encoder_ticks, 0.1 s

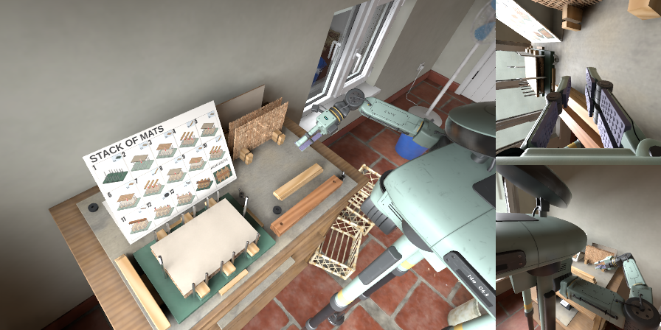R joints 82 96 -82 118 -32 67 12, 602 38 118, -7 82 -57, 24 -54 -81, 21. Torso joints 619. Base. Camera 22 644 891, 55 -36 -76, -44 -89 11
2982,3136,1112,3392,1683,2807,2186,21,619,0,0,2048

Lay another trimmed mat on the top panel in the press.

2913,3056,1129,3245,1668,2943,1991,21,619,0,0,2048
